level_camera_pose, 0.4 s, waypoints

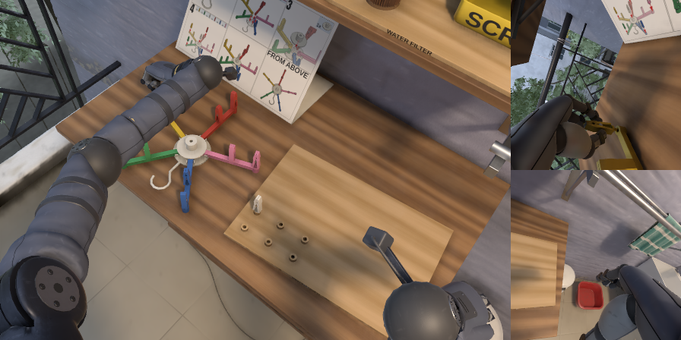R 278 675 201, 0 100 0, 92 0 40, 96, tips 15 -12 123, 21 106 124, 4 106 125, -13 107 122, -28 104 102. L -205 896 813, -46 88 -11, 51 16 -85, 0, tips 22 -46 122, 23 -73 127, 6 -36 72, -10 -40 66, -21 -39 60. Camera 957, 4 83 56, 100 -4 0
R570669300500600500592500540096t500500500i500500500m500500500r500500500l500500500 L449724453454588489551516415000t500500500i500500500m500500500r500500500l500500500

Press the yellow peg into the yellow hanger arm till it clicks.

L449725453t500497499i500503500r500501501
